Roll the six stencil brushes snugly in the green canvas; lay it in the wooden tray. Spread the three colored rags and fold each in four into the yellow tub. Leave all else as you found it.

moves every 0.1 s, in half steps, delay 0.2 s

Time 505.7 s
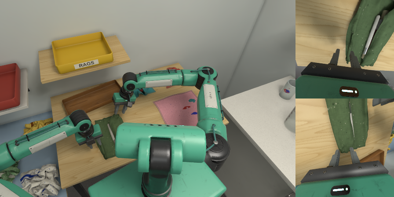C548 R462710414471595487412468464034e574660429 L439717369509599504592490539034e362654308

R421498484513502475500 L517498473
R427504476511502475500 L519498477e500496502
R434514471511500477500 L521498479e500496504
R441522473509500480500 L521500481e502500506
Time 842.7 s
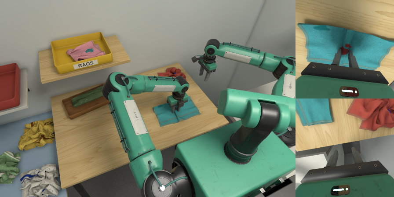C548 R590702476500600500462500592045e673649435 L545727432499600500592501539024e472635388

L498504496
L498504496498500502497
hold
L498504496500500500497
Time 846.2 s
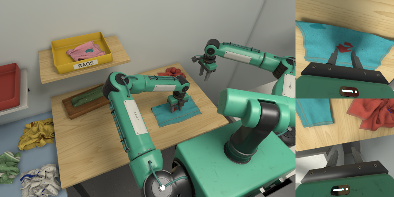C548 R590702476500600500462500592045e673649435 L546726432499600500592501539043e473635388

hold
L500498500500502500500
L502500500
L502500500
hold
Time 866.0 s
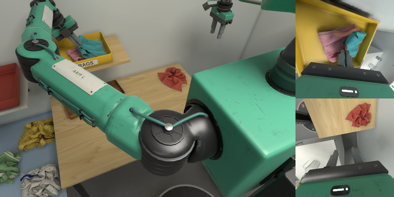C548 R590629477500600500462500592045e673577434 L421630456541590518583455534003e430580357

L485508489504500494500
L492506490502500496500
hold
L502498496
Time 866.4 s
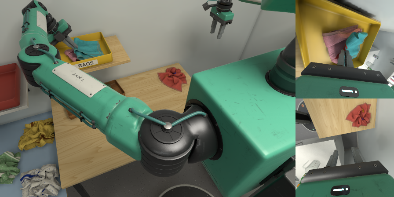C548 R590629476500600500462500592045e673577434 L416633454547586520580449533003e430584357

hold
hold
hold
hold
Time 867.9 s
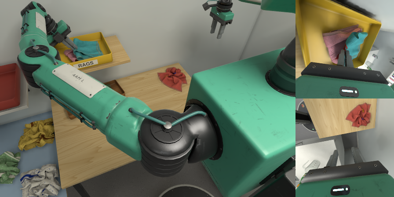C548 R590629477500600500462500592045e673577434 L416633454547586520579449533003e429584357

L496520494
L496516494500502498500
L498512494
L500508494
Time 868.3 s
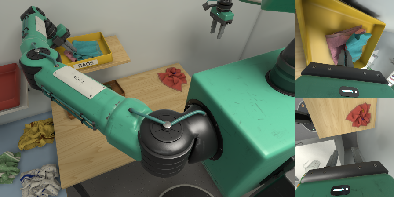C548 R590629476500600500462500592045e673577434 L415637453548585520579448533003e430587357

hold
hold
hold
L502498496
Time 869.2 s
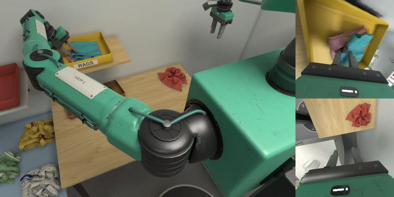C548 R590629477500600500462500592045e673577434 L414639453549585520578447532029e430588358

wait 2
L498490494
L490482491
L483472487
L481466485
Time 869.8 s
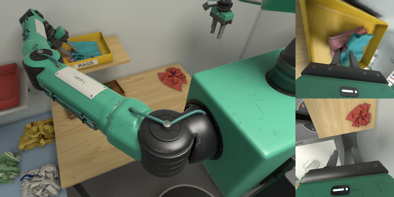C548 R590629477500600500462500592045e673577434 L413638453549585521578447532029e430588358

L481462485498498504500
L483460483495498510500
L487460481495500514500e502466502
L491460478495500514500
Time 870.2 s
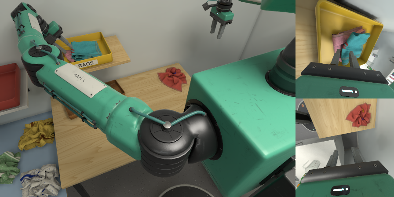C548 R590629476500600500462500592045e673577434 L408631451547586520579449533029e431585359

L495460476495500512500
L497464478495500510500
L497470482496500508500
L501480486498500506500
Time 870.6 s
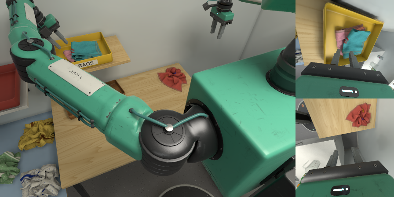C548 R590629476500600500462500592045e673577434 L406623447539591516584458535029e429578355

L502488492498500504500
hold
hold
hold
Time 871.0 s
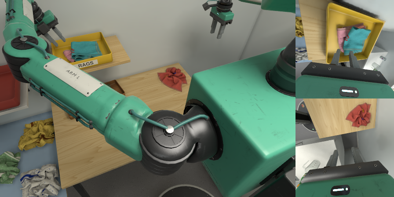C548 R590629476500600500462500592045e673577434 L405620445535593515585462536029e427575352

R502498502 L526494493500504504516
R504498506500502500500 L552490491498512510500
R506498510500506500500 L578484492497518516500
R509500514502506500500 L596482493495522518500e502472496
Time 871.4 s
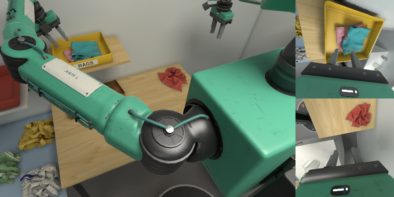C548 R590629477500600500462500592045e673577434 L409619445533593514587464534046e426574351

R509502518502506500500 L604482497495524518500e510466504
R507502518500506502500 L602484499495524518500
R505502516500506502500 L602488499495524518500
R505500516500506500500 L600492501497524518500
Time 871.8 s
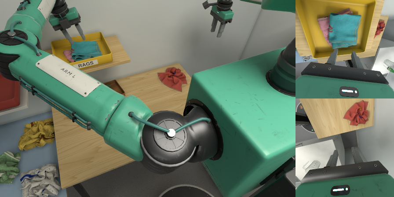C548 R591630481500600500466500594045e673577435 L429616444521598506596478519045e425568347

R505500516500506500500 L598496503497522516500e528478533
R505498516500506500500 L600496505498518510500e530480537
R505498514500506500500 L600498505500516506500e528488537
R505500514500506500500 L602502505500516504500e530494539
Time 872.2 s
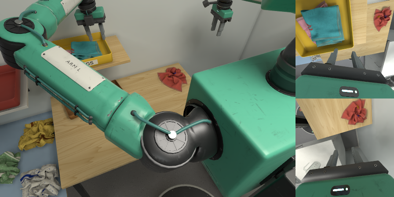C548 R592630485499600500471500596045e672577435 L450615445509600501600491503045e429562351

R505500514502506500500 L602504505500516504500e534494542
R505500516502506500500 L600506507500516502500e536496544
R503498516500506500500 L601508509500516502500e540498548
R503498514500506500500 L603510511500516502500e547500552
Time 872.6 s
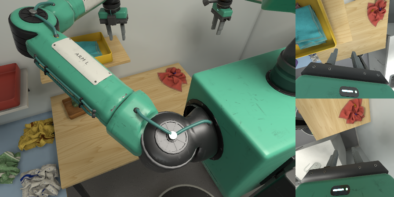C548 R593630489500600500475500597045e671578436 L472616447505600500600495491045e435560358

R505498514500506500500 L599510513502516504500e551500552
R503498514500506500500 L597512515502516504500e557500553
R503496514500508500500 L595512519500514504500
R503496514502508500500 L593512525500514502500
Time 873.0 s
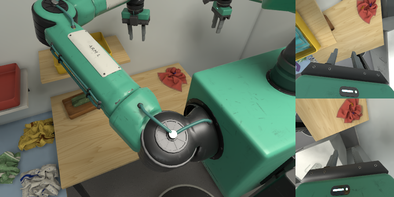C548 R594631493499600500479500598045e670577436 L494618450502600500598498479045e444558368

R503498514502506500500 L592514530502514502500
R501498512500506500500 L588514532502512502500e575514552
R501496512500506500500 L588516534500510500500e583514552
R503496512500506500500 L586520536500508498500e585520550
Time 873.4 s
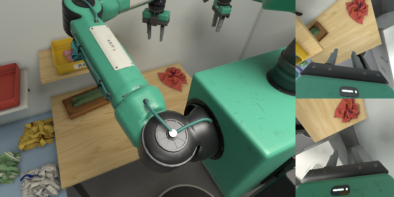C548 R595631497499600500485500599045e668578437 L515622457500600500595500469045e458560379

R501498514500506498500 L586524536502508500500
R501498512502508498500 L586524538502508500500
R501496512502506500500 L580524536502506500500
R500496510500506500500 L572524534502506500500
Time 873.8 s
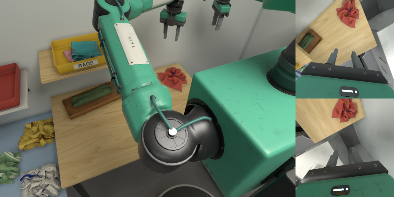C548 R595631500500600500489500599045e666578438 L534627465500600500593500463045e475563389

R500498506500504500500 L555518525502506500500e575526522
R500498504 L537512518e559516513
R498496500500502500500 L516504507
hold
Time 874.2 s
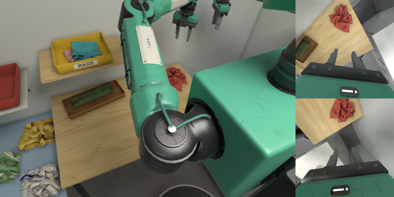C548 R596631503500600500493500600045e664578439 L548632473500600500591500459045e493569396

hold
hold
hold
hold
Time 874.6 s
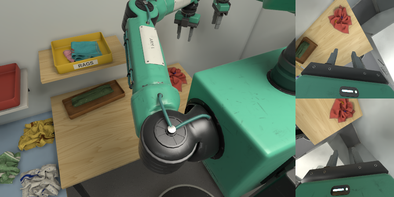C548 R595630503500600500494500600045e664578439 L550632474500600500591500459045e496570396

R502498496 L498498496
hold
L496498496
hold
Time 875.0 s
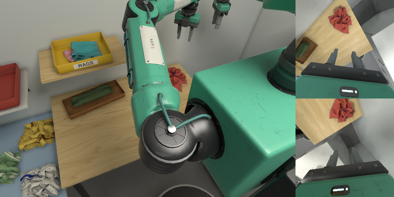C548 R596631503500600500494500600045e664578439 L550632474500600500591500459045e496570396

R500496496
hold
R500500496 L500500496
R500506496e494506502 L500506496e510516504
R498514496e492516502 L498514496e508526504
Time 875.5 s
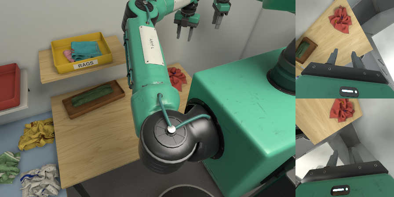C548 R596630503500600500494500600045e664578439 L549632474500600500591500459045e496570396

R498522496e492526502 L498522496e508534502
R498530496e492536502 L498530496e510540502
R498536496e494542502 L498538496e510546502
R500542496e494548502 L498544496e508550504
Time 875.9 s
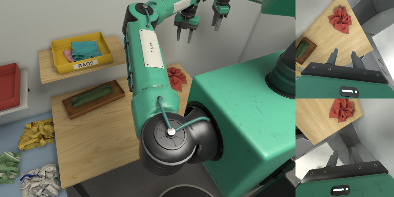C548 R596634503500600500494500600045e664580439 L550636474500600500591500459045e496574397

R500550496e494548504 L498550494e508554504
R500548496e494548504 L500548494e508554504
R498540496e492544504 L498542496e510550504
R498536496e492544502 L498536496e510548502
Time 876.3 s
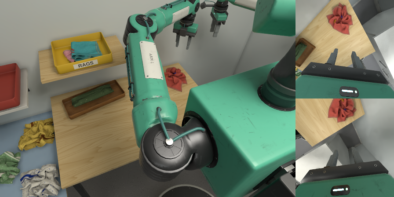C548 R596644503500600500494500600045e664590439 L549646474500600500591500459045e496583397

R498542496e492548502 L498540496e510550502
R498542496e492548502 L500542496e510552504
R500542498e494548502 L500544496e510552504
R500542498e494546502 L498544496e508550504
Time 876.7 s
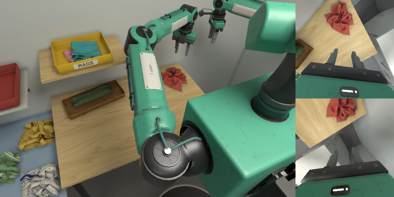C548 R596654503500600500494500600045e664599439 L549655474500600500591500459045e496592397

R498536496e494542502 L498536496e508546502
R498536496e494542502 L498536496e508546502
R498536496e494542502 L498536494e508546502
R500540496e494546502 L498540496e508550502
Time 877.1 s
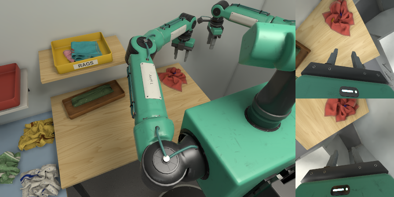C548 R596663503500600500494500600045e664609439 L549665474500600500591500459045e496602397

R500542496e494548502 L500542496e510552504
R500542498e494548502 L500544496e510552504
R498540498e492546502 L500542496e508550502
R498544496e494548502 L498544496e508552504
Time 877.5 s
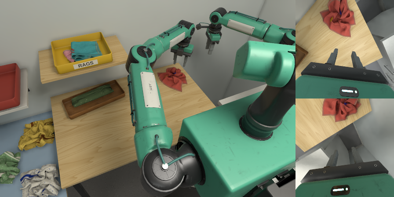C548 R596672503500600500494500600045e664618439 L549674474500600500591500459045e496611397

R498540496e494546502 L498540496e508550502
R500540496e494546502 L498540496e508550502
R500542496e494548502 L500542496e508552502
R500544496e494550502 L500546496e508554504
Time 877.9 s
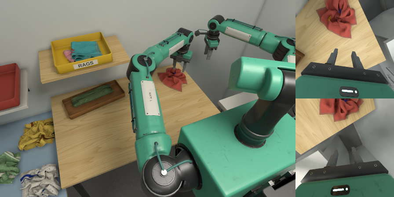C548 R596682503500600500494500600045e664628439 L549684474500600500591500459045e496621397

R498540498e494546502 L498542496e508550504
R498540498e494544502 L498540496e508548502
R498540496e494546502 L498540496e508550502
R498538496e494546502 L500538496e508550502
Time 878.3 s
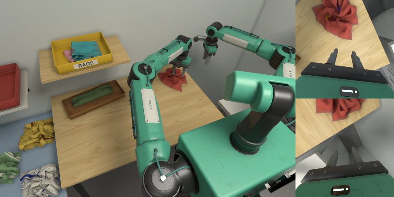C548 R596692503500600500494500600045e664638439 L549694474500600500591500459045e496631397

R500532496e494544502 L500534496e510546502
R500524498e494536502 L498524498e510538502
R500516498e494526502 L498516496
R498506496 L500508496
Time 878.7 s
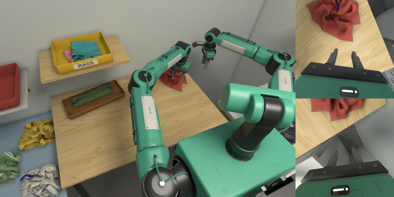C548 R596700503500600500494500600045e664647439 L549702474500600500591500459045e496640396

hold
hold
hold
R500500498 L504512500500502500500
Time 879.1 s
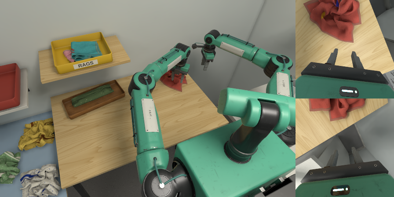C548 R596703503500600500494500600045e664650439 L549705474500600500591500459045e496642396

L510524504
L514538505
L514546507
L512552505
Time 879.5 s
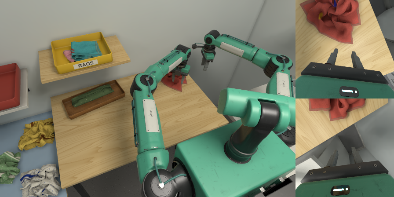C548 R596703503500600500494500600045e664650439 L551708475500600500591500458045e498644397

L506546504500500500500
L502536500
L500524498
L498512498
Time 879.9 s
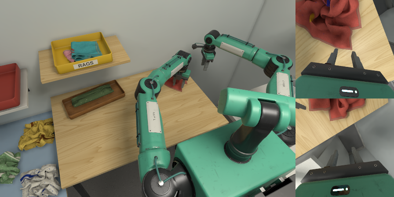C548 R596703503500600500494500600045e664650439 L554719477500600500591500458045e502652398

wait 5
L498498496
hold
hold
hold
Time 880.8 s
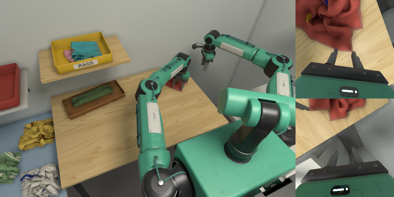C548 R596703503500600500494500600045e664650439 L553722477500600500591500458045e503654399

L498502496
L498506498500498500500
L500510500500496500500
L500514500500496500500
L500514498500496500500
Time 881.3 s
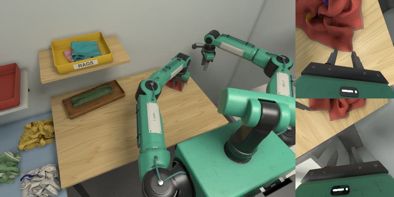C548 R596703503500600500494500600045e664650439 L553723477500600500591500459045e503655399

L500512498502496500500
L500510498502496500500e512508501
L500506498e516502501
L500502498500498500500e516504501
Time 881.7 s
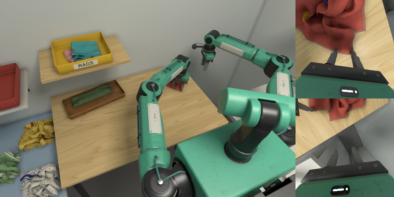C548 R596703503500600500494500600045e664650439 L553726478500600500593500462045e504657399

Le512508501
hold
hold
hold
L498500496
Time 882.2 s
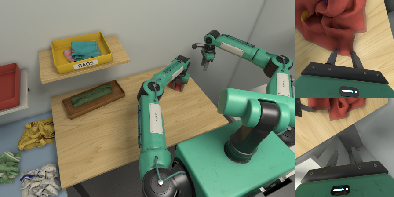C548 R596703503500600500494500600045e664650439 L554727478500600500593500463045e505656399

L498502496
L500502496
L500502496
L500504496
hold
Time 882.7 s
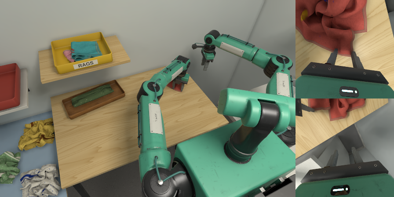C548 R596703503500600500494500600045e664650439 L554727478500600500593500463045e505657399

hold
L498504496500500500497
hold
L500502496500500498497
hold
L498504496500500500497
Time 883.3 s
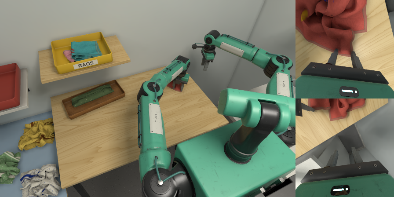C548 R596703503500600500494500600045e664650439 L554727478500600500593500463041e505657399

hold
L500502496500500500497
hold
L500502496500500500497
